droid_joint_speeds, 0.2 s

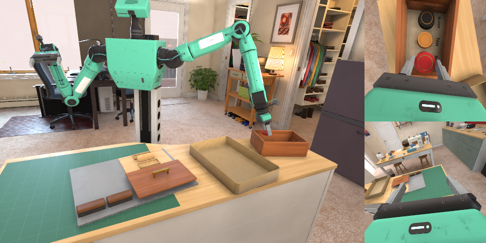R joints 1 36 46 143 -91 82 -3, 412 -347 1154, 78 57 -28, 57 -82 -8, 110. L joints 2 117 -74 97 -97 22 108, 169 836 839, -8 39 -92, 98 18 -1, 55. Torso joints 633. Base. Camera 1338 579 1293, -91 -19 -36, -22 97 5

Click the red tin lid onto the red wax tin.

[0.00, 0.00, 0.00, 0.00, 0.00, 0.00, 0.00, 0.00, 0.01, -0.03, -0.03, -0.01, -0.04, -0.05, 0.04, 0.59, 0.000, 0.000, 0.000, 0.00]
